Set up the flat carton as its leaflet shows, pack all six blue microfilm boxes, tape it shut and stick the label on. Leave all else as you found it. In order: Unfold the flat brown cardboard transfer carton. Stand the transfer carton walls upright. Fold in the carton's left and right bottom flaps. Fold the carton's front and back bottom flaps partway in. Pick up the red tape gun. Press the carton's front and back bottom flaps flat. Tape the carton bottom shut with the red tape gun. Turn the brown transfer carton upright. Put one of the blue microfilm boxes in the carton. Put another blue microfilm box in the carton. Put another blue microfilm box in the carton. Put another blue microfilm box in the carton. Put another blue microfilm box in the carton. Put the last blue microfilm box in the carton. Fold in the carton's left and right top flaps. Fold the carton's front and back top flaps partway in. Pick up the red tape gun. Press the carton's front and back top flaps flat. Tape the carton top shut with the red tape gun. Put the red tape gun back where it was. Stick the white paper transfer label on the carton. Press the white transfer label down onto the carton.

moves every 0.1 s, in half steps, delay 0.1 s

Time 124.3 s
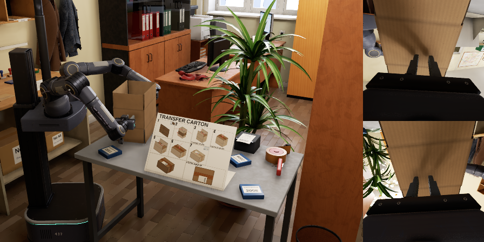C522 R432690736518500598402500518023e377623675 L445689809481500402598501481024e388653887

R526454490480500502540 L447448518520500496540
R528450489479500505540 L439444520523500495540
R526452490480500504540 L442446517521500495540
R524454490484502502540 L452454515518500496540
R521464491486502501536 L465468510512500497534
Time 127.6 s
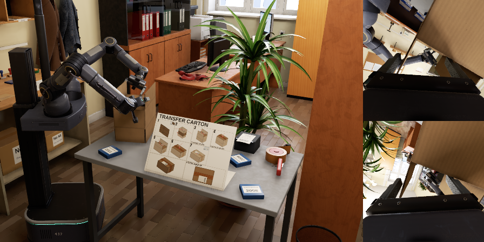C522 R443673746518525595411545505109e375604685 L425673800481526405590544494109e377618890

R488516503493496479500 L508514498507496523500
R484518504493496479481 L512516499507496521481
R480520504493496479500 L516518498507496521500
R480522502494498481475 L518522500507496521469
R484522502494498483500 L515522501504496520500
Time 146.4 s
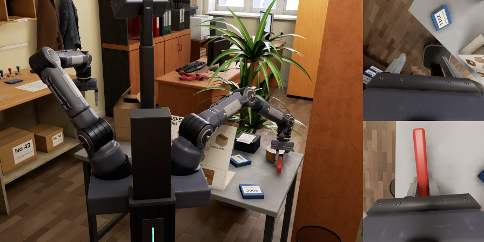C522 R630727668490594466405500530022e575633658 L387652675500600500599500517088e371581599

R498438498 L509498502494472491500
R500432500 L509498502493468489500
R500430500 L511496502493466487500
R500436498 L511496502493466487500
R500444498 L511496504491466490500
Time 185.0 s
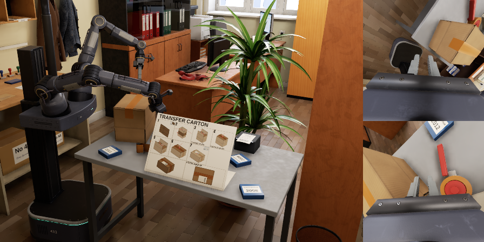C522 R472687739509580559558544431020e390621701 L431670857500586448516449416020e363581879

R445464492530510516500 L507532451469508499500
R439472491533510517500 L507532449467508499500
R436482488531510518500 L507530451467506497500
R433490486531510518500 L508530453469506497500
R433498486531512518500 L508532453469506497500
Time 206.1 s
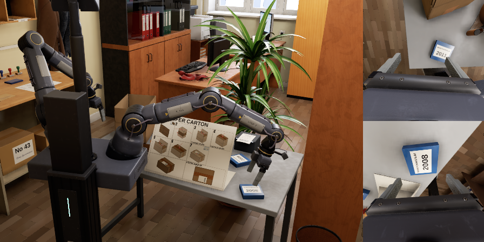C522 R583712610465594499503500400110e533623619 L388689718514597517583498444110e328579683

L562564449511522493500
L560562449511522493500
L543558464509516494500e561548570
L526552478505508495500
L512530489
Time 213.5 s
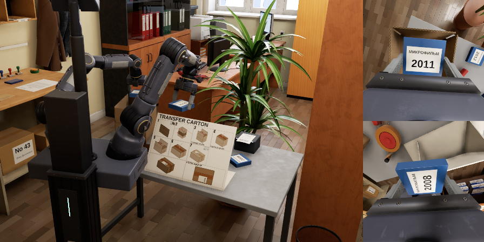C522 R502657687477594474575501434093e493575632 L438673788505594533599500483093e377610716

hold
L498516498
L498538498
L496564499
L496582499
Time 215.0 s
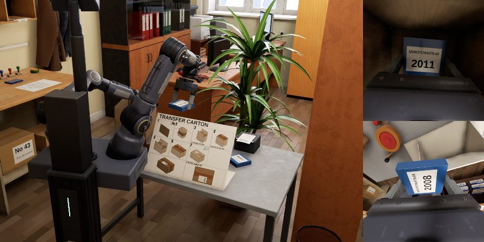C522 R502657687477594474575501434093e493575632 L438727788505594533599501483093e381634723

L498508498
hold
hold
L498494498
L498474498
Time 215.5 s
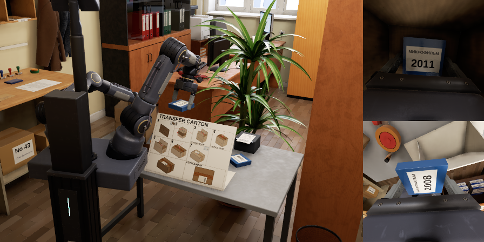C522 R502657687477594474575501434093e493575632 L438729788505594534599501483104e381636724

R494498501500498498500 L498448498
R481502515500496498500 L498420498
R464506531500492500500 L500402498
R447510549500488500500 L500396498
R435514564500486500500 L498392498
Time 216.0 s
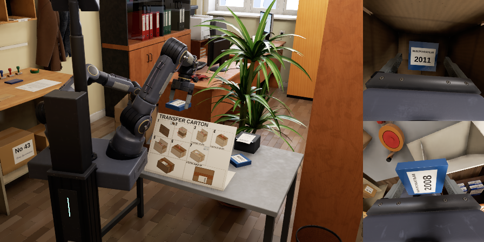C522 R497658693478594473578500438093e494576635 L438710788506594534599500483104e379626722

R430516569500486500500 L496394499e485460489
R427514568502484500500 L498394498
R427514568502484500500 L493396495
R429514567500486500500 L483402489498498498500
R430516569500484502500 L456420479496494499500
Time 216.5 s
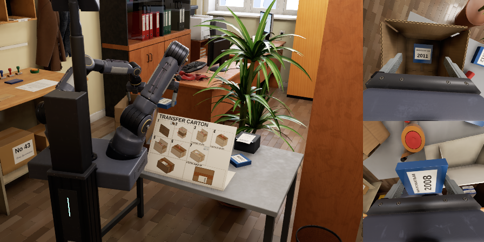C522 R478662712483594470586500450093e496582653 L437681787505594534599500483104e375613718

R428516570502484502500 L427444469494492499500
R427516568502484500500 L409466459494490499500
R429514567500486500500 L404480456494490499500
R430516569500486500500e461550583 L402484455492490500500
R430516569502484500500e455552580 L400484455492490500500
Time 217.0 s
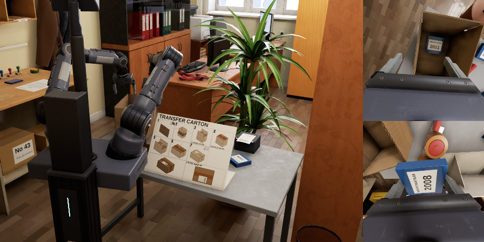C522 R458667732487594467593500463093e489592675 L416670778504595529600499491104e358597711

R431514567502484500500 L404486456492490500500e427470467
R430516569502484500500 L402484455492490500500
R432516569502484500500 L404486456492490500500
R433516566500486502500 L404484456492490500500
R444512554500488500500 L404484456492490500500
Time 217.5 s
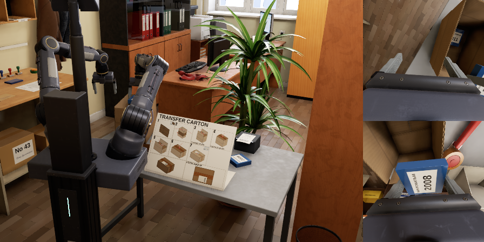C522 R439672751492594466598500478093e472607695 L389666766502597523600498501104e338587699

R461508537502490500500 L404484456492490500500
R480504519 L405484454492490500500
L407484453492490500500
L406484456492490500500
L406484456492490502500
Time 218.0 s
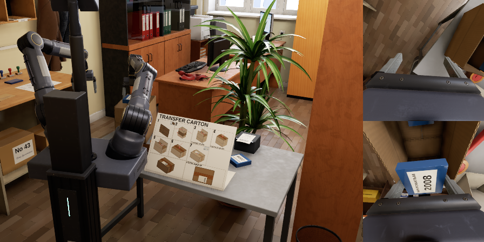C522 R432674759494594466599500483093e458618703 L363662755501599516599497510104e326579682

L404482456492488502500
L405482454492488500500
L403484454492490500500
L408484455492492500500
L406484456492490500500
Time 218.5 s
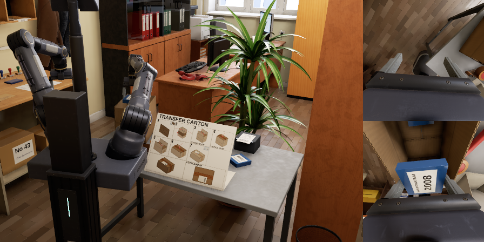C522 R432674759494594466599500483093e458618703 L336658743500600509598498520104e322574665

L408484457492490500500
L406484456492490502500
L410482457494490501500
L426486463494492499500
L447490473494494501500
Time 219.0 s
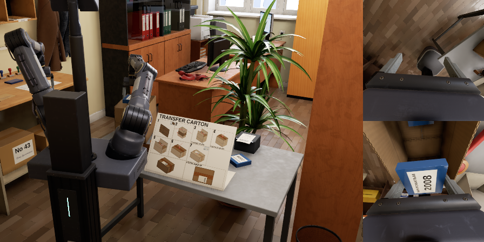C522 R432674759494594466599500483093e458618703 L310653731500600502596499529104e323572656

L472494484
L492496494
hold
hold
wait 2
R505498497 L505498497
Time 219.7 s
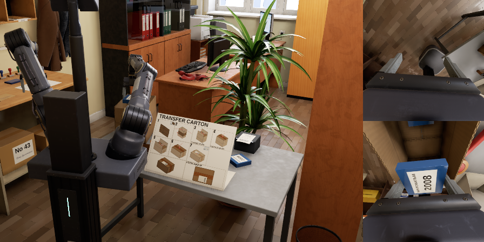C522 R432674759494594466599500483093e458618703 L305653729500600500595500531104e323572655

hold
R503498495
L503498497
hold
hold
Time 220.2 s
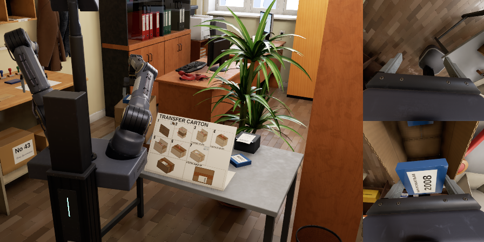C522 R432674758494594466599500483093e458618703 L305653729500600500595500531104e323572655

R502512498
R502532498
R502558498
R502582498
R502594498
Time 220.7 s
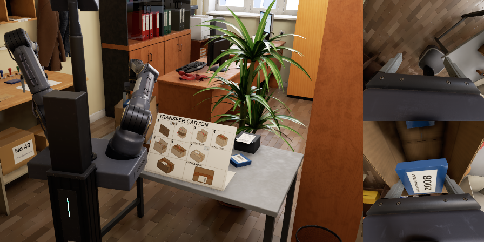C522 R432683758494594466599500483093e459620703 L305653729500600500595500531104e323572655

R502596498
R501592496
R501594496
R502594498e499560515
R502592500
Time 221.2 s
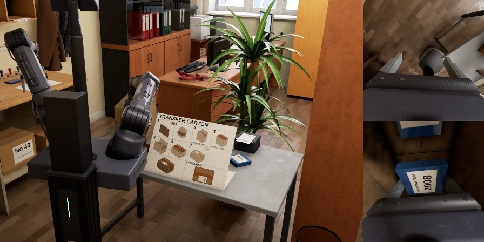C522 R432710758494594466599500483093e460631707 L305653729500600500595500531104e323572655

R502582498
R500564498
R500540498
R502526498500500500511
R503510497
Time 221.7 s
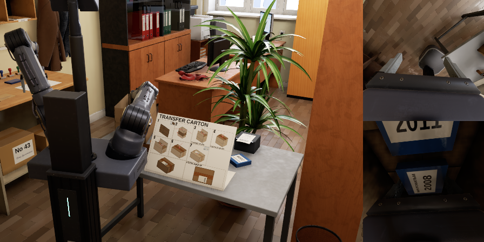C522 R432728758494594466599500483093e459644709 L305653729500600500595500531104e323572655

R502502498
hold
R502498498
hold
R502496498
R502478498
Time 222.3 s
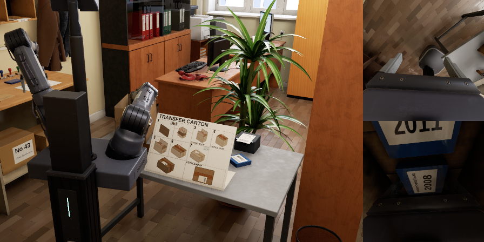C522 R432730758494594466599500483104e458646709 L305653729500600500595500531104e323572655

R502452498
R502422498
R502402498
R502388498
R501390496
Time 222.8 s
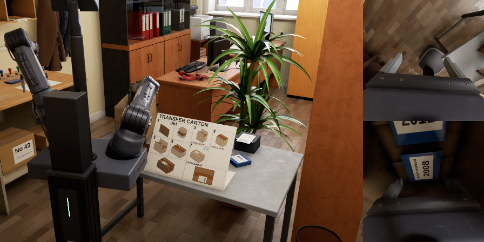C522 R432714759494594466599500483104e460635707 L305653729500600500595500531104e323572655

R501390496
R502388498500500500506e497460488
R509394494500502500500
R521398485498504500500
R546426469500508500500
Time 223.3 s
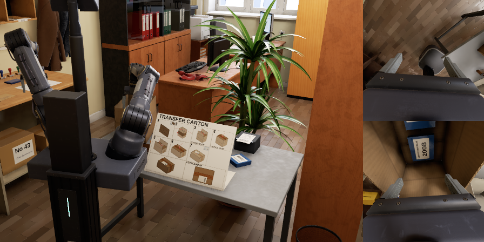C522 R433684758494594467598500483104e461621703 L305653729500600500595500531104e323572655

R575466452500512500500
R594488446500514500500
R598496443500514500500
R594500444498514500500
R594498444498516500500e574474444
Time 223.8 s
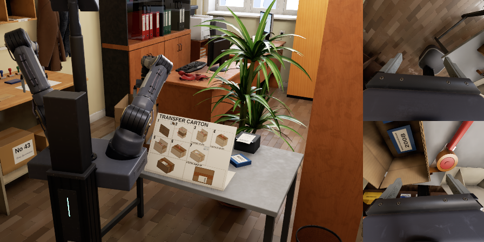C522 R450674748491594467596500474110e480605691 L306653729500600500595500531104e323572655

R594498444500516500500e567476442
R596500443500514500500
R596500443500514500500
R592498446500514500500
R592500446500516500500
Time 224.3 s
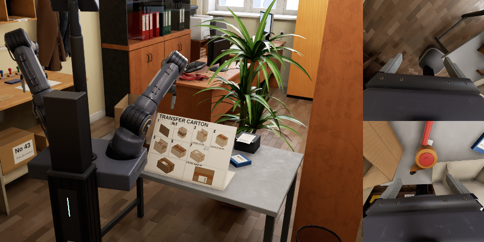C522 R479674732486594469591500459110e496597675 L306653729500600500595500531104e323572655

R593504448500516500500
R594514446498516500500
R590524447500514500500
R587536451500514500500e534510470
R584546454500516500500e535518476
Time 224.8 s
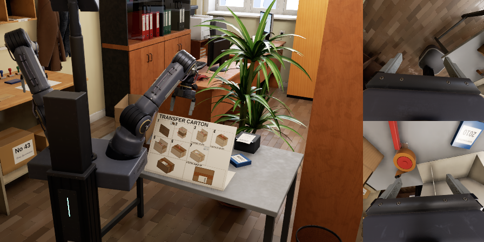C522 R504677717481594471584501446110e505594661 L306652729500600500595500531104e323572655

R580558455500516498500e533524482
R575562458500514498500
R575564458500514500500
R575564458500514500500
R577566458500516500500
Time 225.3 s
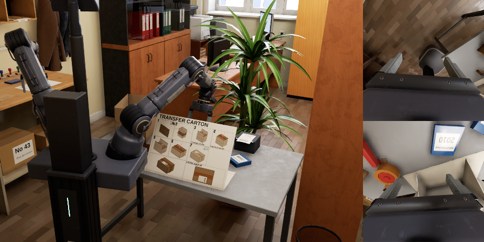C522 R526693706477594474575500434110e514601656 L306652729500600500595500531104e323572655

R575564460500516498500
R556558469502510498500
R534554480502506498500
R514532491
hold
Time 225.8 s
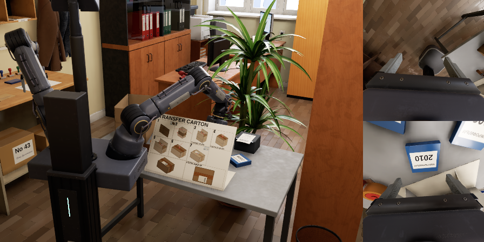C522 R543709697474594477567500426110e522612655 L306652729500600500595500531104e323572655

R500498500500500500500
hold
hold
R498498498
hold
R500508498
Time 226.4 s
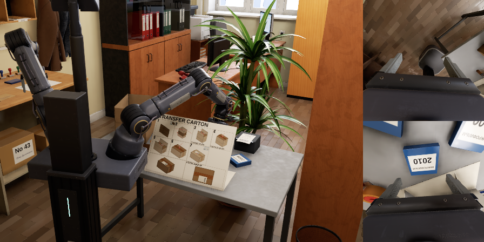C522 R544712697474594477567500426110e523613656 L306652729500600500595500531104e323572655

R500534498
R500556498
R500570498e517548511
R500572498
R500556498
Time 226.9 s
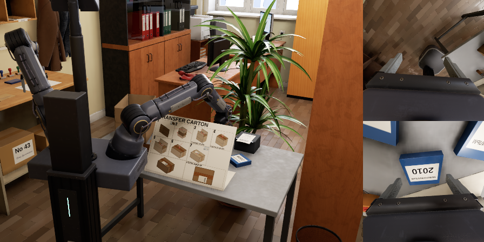C522 R544723697474594477567500426110e525620658 L306652729500600500595500531104e323572655

R498536498
R498514498
hold
hold
R500500498500498500480
hold
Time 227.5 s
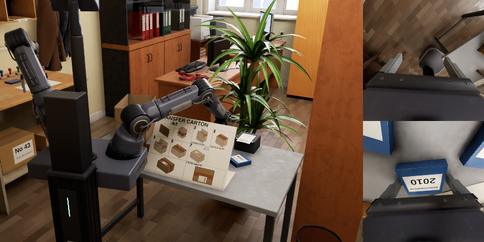C522 R544732697474594477567500426110e526626659 L306652729500600500595500531104e323572655

R498500498500500500500
hold
hold
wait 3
R498492498
R498468498
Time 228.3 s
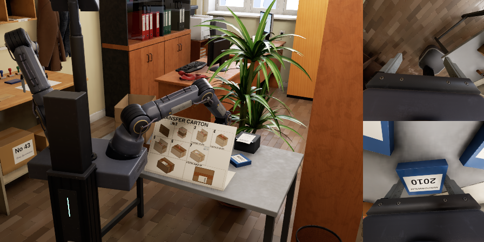C522 R544732697474594477567500426093e526626659 L306652729500600500595500531104e323572655

R498440500
R492414502500498500500
R481406508500496500500
R463408519500492500500
R447418526500490502500
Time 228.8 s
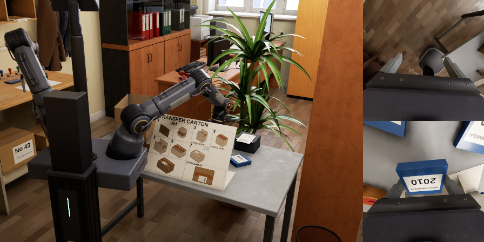C522 R541712698475594476569500427093e523614657 L306652729499600500595501531104e323572655

R440426532500488500500e474458502
R434430535500488500500
R430430536500486500500
R434432533500486500500
R432432536500486502500
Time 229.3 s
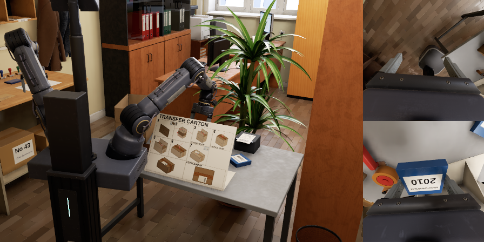C522 R523693708479594474577500436093e514601657 L306652729499600500595501531104e323572655

R432436536498486502500
R429442539500488500500
R423450540500486500500
R419462541500486500500
R418472545500486500500
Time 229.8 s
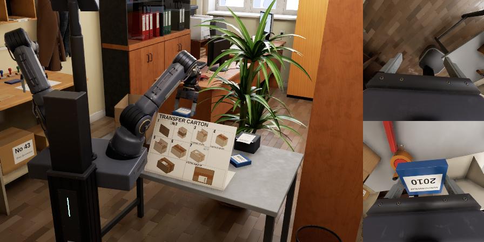C522 R504677719482594471585500447093e506595662 L306652729500600500595500531104e323572655

R412482547500486502500e477512542
R412490547500486502500
R412496547500486500500
R412498547500486500500
R412500547502488500500
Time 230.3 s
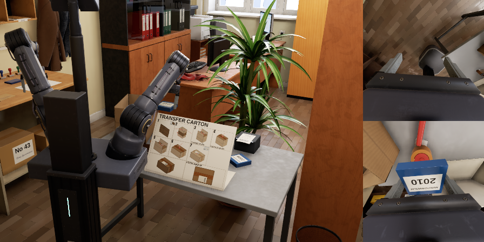C522 R479674732486594468591500459093e497597674 L306652729500600500595500531104e323572655

R412500547502488500500
R412498547500486502500
R413498549500486502500
R411498549500486500500
R410498547502486500500e430544555
